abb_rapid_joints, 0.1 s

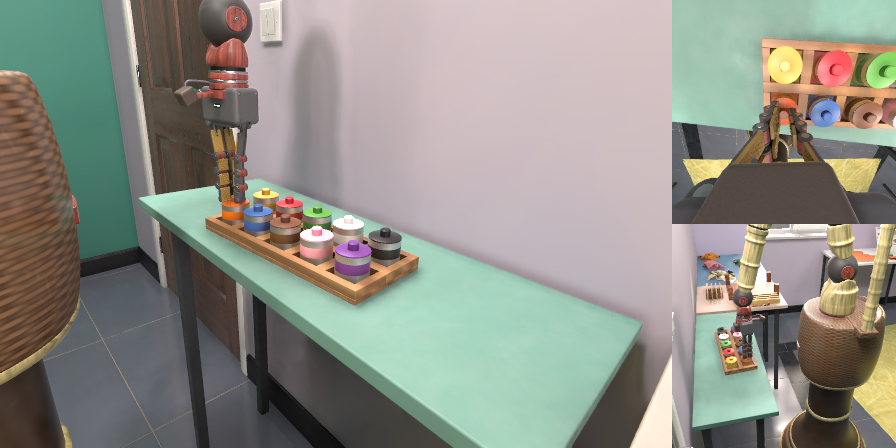R joints -2 13 50 102 0 15 -15, 447 13 75, 0 0 -100, 28 -96 0, 13. Torso joints 329. Camera 184 -646 275, 56 75 -35, 81 -59 4
MoveAbsJ [-1.7,13.0,50.0,102.2,0.3,14.9,-14.8], vmax, fine, tool0;
g_MoveTo 13.5;
Set_torso [329.5];

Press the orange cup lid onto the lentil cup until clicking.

MoveAbsJ [-1.6,12.8,50.0,102.4,0.5,14.9,-15.0], vmax, fine, tool0;
g_MoveTo 27.6;
